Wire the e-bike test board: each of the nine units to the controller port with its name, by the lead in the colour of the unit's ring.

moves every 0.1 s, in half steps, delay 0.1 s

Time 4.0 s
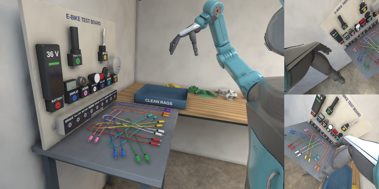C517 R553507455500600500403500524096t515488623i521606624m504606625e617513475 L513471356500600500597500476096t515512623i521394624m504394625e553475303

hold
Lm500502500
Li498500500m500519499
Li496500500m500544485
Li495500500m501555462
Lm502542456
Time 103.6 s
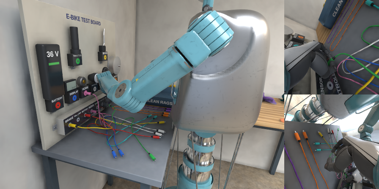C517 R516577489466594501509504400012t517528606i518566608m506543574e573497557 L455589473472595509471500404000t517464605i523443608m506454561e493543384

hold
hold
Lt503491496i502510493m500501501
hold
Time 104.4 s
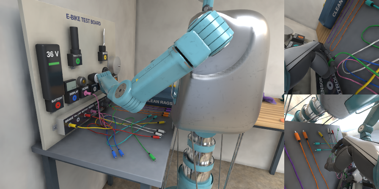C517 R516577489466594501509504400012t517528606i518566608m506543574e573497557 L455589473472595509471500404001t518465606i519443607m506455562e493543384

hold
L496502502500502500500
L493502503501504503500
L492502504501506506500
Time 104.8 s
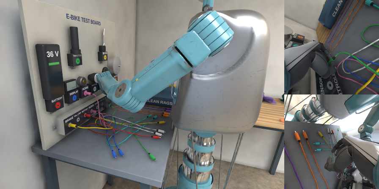C517 R516577489466594501509504400012t517528606i518566608m506543574e573497557 L454590473471595509469500405001t518465606i519443607m506455562e492542384

L492504504501506506500
L492502504
L492500502
L492500502
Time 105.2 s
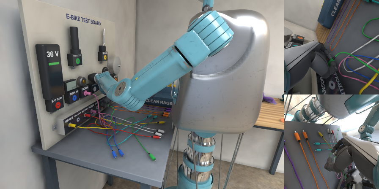C517 R516577489466594501509504400012t517528606i518566608m506543574e573497557 L452590474469595510467500406001t518465606i519443607m506455562e492542385

L493500503
L492496502
L490492500t501491496
L490492500t501490495i502511492
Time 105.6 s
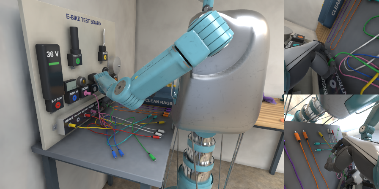C517 R516577489466594501509504400012t517528606i518566608m506543574e573497557 L452590474469595510467500406001t519465606i519443607m506455562e491541386

L491492499t501487494i503514491
L491494499t501485492i503516489
Lt501483491i504518487
Lt502480489i505519485
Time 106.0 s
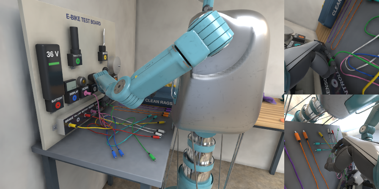C517 R516577489466594501509504400012t517528606i518566608m506543574e573497557 L451589474469595510467499406001t519465606i519443607m506455562e491540387

Lt502478487i504521483
Lt502479487
L491498499
L490500500
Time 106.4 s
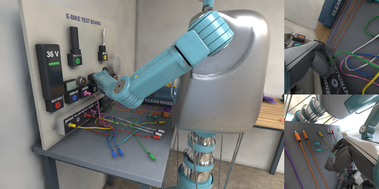C517 R516576489466594501509504400012t517528606i518566608m506543574e573497557 L451589474469595510467500406000t519464606i519442607m506455562e491540387

L487500501
L484498502
L478496500
L474494499
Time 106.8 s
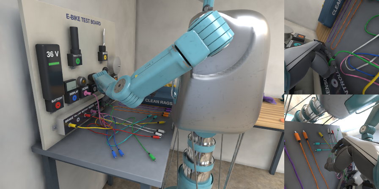C517 R517576489466594501509504400012t517528606i518566608m506543574e573497557 L450589475470595510467500406000t520464605i519442607m506455562e491539388

L477494499
hold
Lt501479486i504521485
L482494498
L484494499
L491496499
L501498498
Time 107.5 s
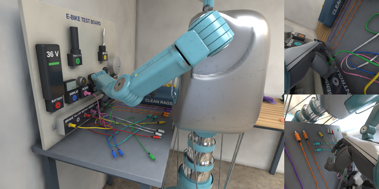C517 R517576489466594501509504400012t517528606i518566608m506543574e573497557 L449589475470595510466499406000t520463605i519442608m506455562e491539388

L504500501
L504500501
hold
L500500500t502483490i504517489
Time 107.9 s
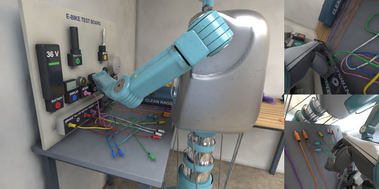C517 R516577489466594501509504400012t517528606i518566608m506543574e573497557 L450589475469594510467500406000t519463606i518442608m506455562e491540387

Lt500494497i501506497
Lt500501500i501500500
Lt500501500i500499500
Lt501502500i500498500
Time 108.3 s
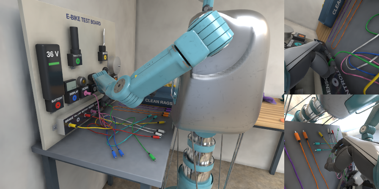C517 R516577489466594501509504400012t517528606i518566608m506543574e573497557 L450589475469595510467500406002t518466606i519441608m506455562e491540387

Lt500502500i499498500
Lt500505500i499494499m500501502
Lt499508502i499493500m500501506
Lt499505501i500495500m500501508
Lt499502500i500498500m500501507
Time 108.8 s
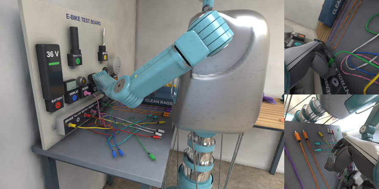C517 R516577489466594501509504400012t517528606i518566608m506543574e573497557 L450589475469595510467500406011t518472607i517435608m506456566e491540387

R497502501 L503496499m500500506
R484508506503498502500 L512482496
R468514512509498504500 L521468490500498500500
R451520515514500505500 L530460477500490500500m500500501
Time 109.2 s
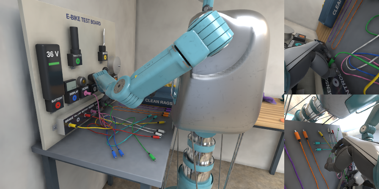C517 R514578490465594502510506401012t517528606i518566608m506543574e570498556 L452587474469594510467500406012t518473606i518434608m506457573e491541385

R444524518515500506500 L533460462500480500500m500500501
R450522517514500505500 L528468451500470500500
R462516513511500505500 L523480445501464498500
R479508505 L521486444501462498500
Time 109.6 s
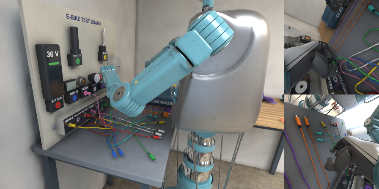C517 R503582493462592511509516402012t517528606i518566608m506543574e561499555 L458579465467594505484500401012t518473606i518434608m506457574e494546373

L521488444500462500500
R499500502 L518488445499460502500
L517490444500460500500
L517492444498462499500
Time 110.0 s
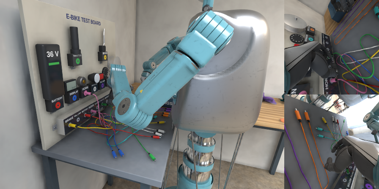C517 R501583494461591513509517402012t517528606i518566608m506543574e560499554 L462577453467594496513500401012t518473606i518434608m506457574e500552364

L517494444498462499500
L514494447500460500500
L514496447500460500500
L513496446497462501500
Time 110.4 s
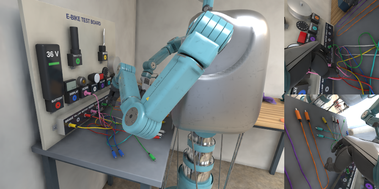C517 R501583494461591513509517402012t517528606i518566608m506543574e560499554 L466575439470595486544500410012t518473606i518434608m506457574e506556359

L513498446497462501500
L512500447500462500500
L512500447500462500500t499503500i499497500
L510502446497460501500t499508501i499492500
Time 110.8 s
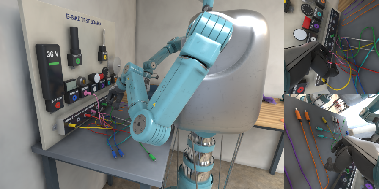C517 R501583494461591513509517402012t517528606i518566608m506543574e560499554 L468575429475594479564500423012t518473606i518434608m506457574e512559356

L509502448497460501500t498511502i498487502
L509502448500462500500t497516510i498484511
L507504447500462500500t499515515i499486517
L506508448497462501500t501513514
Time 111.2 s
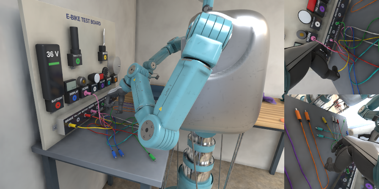C517 R501583494461591513509517402012t517528606i518566608m506543574e560499554 L470575417482594473584500445035t515487613i515417616m506457574e518561353

L503508449497460501500t503507508i501496506
L503508449500460500500t501503503i500498501
L503510449500462500500t499501501
L503512449498462499500
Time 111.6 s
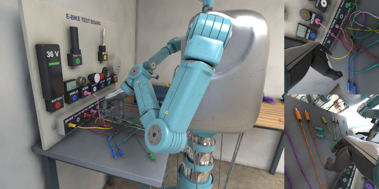C517 R501583494461591513509517402012t517528606i518566608m506543574e560499554 L472577406491594468596500471048t517497624i515410625m506457574e523562352

L502512451498462499500e526508501
L500514450499462502500e541514514
L500514450499462502500e552518526
L499516451498462499500e554516534
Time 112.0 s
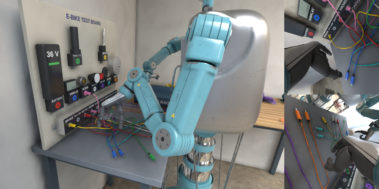C517 R501583494461591513509517402012t517528606i518566608m506543574e560499554 L472580395500594467600500500049t515497624i515410625m506457574e531565354

R500500500 L497518452498460499500e540510527
L497520452497460501500e523504513
L497520452499462502500e511502505
L498518457500468500500
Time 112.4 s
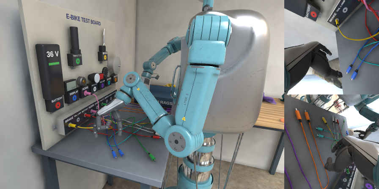C517 R502583494461591513509517402012t517528606i518566608m506543574e560499554 L472584384510594467596500529049t515497624i515410625m506457574e537566358

L496514466500474500500
L496508481499484502500
hold
L500500500
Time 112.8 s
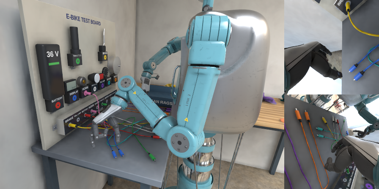C517 R502583494461591513509517402012t517528606i518566608m506543574e560499554 L472586378515594469590500544049t515497624i515410625m506457574e538566358

hold
R499500497501498498500
R489500488501496498500 L500510507500508500500
R475500473500492500500 L499520516500516500500
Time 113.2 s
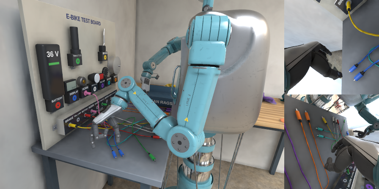C517 R501583493461591513510518402012t517528606i518566608m506543574e558499554 L472587379514594469591500542049t515497624i515410625m506457574e538566358

R460500456500486500500e436502476 L499524519500520500500
R449500446500482500500e422502466 L500522514500518500500
R446500444500480500500e424504463 L500514507501510498500
R449500446500482500500e434508462 L499506504501504498500
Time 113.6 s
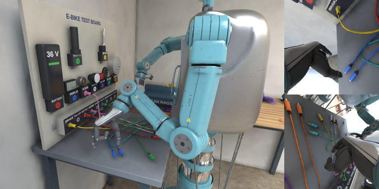C517 R491583482460591508522518404012t517528606i518566608m506543574e544500548 L472591382511594467595500531049t515497624i515410625m506457574e540566356

R460500456499486502500e449508468 L501500503
R473500469499490502500
R486498485
R496498495500498500500
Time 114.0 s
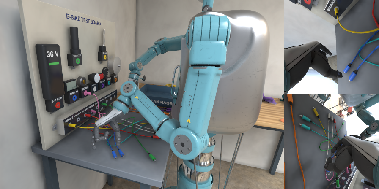C517 R484583475460591504529518406012t517528606i518566608m506543574e536501542 L472591382511594468595500530049t515497624i515410625m506457574e540567356

R500500500
hold
L498502499
L498514499496492499500
L497528498494484498500
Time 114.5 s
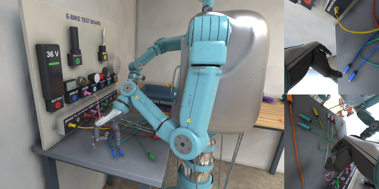C517 R484583475460591504530518406012t517528606i518566608m506543574e536501542 L471592382512594467595500532049t515497624i515410625m506457574e539567357

L497538498494482498500
L497540498494484498500
L498534499
L500524500
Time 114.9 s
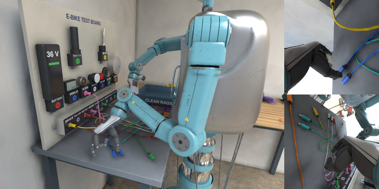C517 R484583475460591504530518406012t517528606i518566608m506543574e536501542 L471600382517592465591500542049t515497624i515410625m506457574e539567361

L509512504500500500500
L519504508
L524498511
L524498511
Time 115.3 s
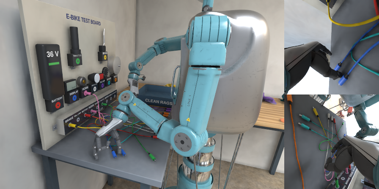C517 R484583475460591504530518406012t517528606i518566608m506543574e536501542 L474601383516592464591500542049t515497624i515410625m506457574e542567361

L524500511
L522500510
L513500506
hold
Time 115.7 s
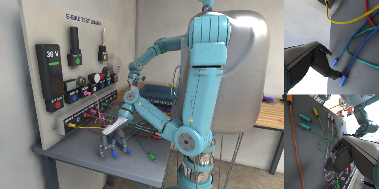C517 R484583475460591504530518406012t517528606i518566608m506543574e536501542 L478601385516592465591500542049t515497624i515410625m506457574e545567362

hold
Lt500499499i500503496
Lt500494494i500509488
Lt501489485i501512483
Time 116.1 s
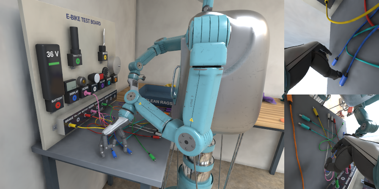C517 R484583475460591504530518406012t517528606i518566608m506543574e536501542 L478601385517592465591500542044t515495623i515415620m506457574e545567362

Lt500489484i501510487
Lt500491488i501509494
Lt501489495i501510499
Li501505500
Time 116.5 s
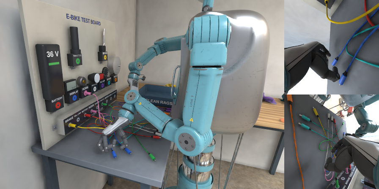C517 R484583475460591504530518406012t517528606i518566608m506543574e536501542 L478601385517592465591500542023t516481607i517428608m506457574e544567362

Lt501493499i501505500
Lt500499499i500502499
Lt500496497i501510496m500500498
Lt500502500i500502500m499500500
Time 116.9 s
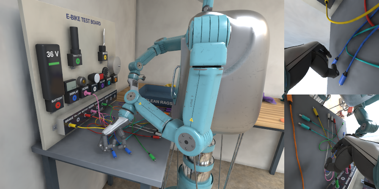C517 R484583475460591504530518406012t517528606i518566608m506543574e536501542 L478601385516592465591500542012t517474605i518437606m506457573e544567362

Lt501497500m500500501
Lt501493499i501505499m500500499
L498500499t500499501i500499501m500500501
Lt500500501
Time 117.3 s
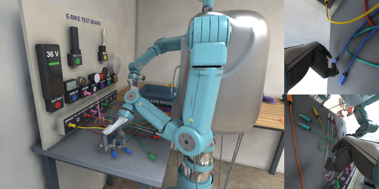C517 R484583475460591504530518406012t517528606i518566608m506543574e536501542 L478601385517592465591500542007t517470605i518438606m506457573e544567362

L498500499m500500501
L498500499t500501500
L498502499
hold
L500504500
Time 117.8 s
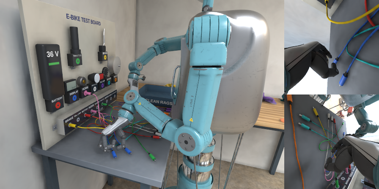C517 R484583475460591504530518406012t517528606i518566608m506543574e536501542 L478602385517592465591500542011t517472606i518435608m506457574e544567362

L500504500
L500506500
L500508500
L500510500
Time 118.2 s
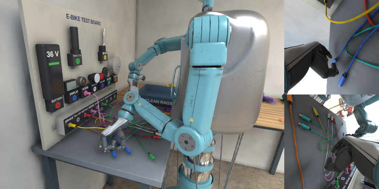C517 R484583475460591504530518406012t517528606i518566608m506543574e536501542 L478603385516592464591500542011t517472606i518435608m506457574e544567362

L500510500
L500510500
L502512501
L502510501
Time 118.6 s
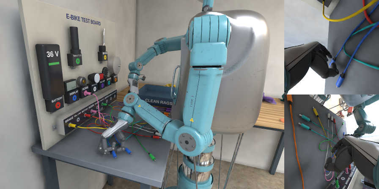C517 R484583475460591504530518406012t517528606i518566608m506543574e536501542 L478605385517592465591500542011t517472606i518435608m506457574e545567362

L500508500
Li500499500
hold
Lt500497500i500502500
Lt500495500i500504501
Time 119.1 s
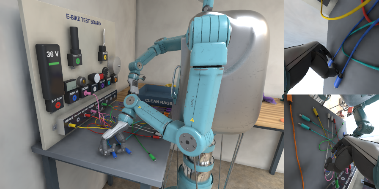C517 R484583475460591504530518406012t517528606i518566608m506543574e536501542 L478606385516592465591500542011t517472606i518435607m506457574e545567362

hold
Li500504501
Lt500498500i500505500
Lt500498500
